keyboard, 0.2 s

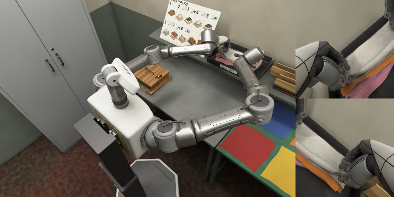R 518 896 959, 12 98 17, 59 -21 78, 12, tips 17 38 134, 25 66 135, 7 66 135, -11 44 67. L 383 897 1101, 17 98 12, -80 20 -57, 12, tips 17 -38 133, 25 -66 135, 6 -66 135, -11 -44 68. Base. Camera 2050, -10 76 64, 99 14 0

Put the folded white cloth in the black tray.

R> z14 ring 0 -1 4 L> z13 thumb 0 1 0
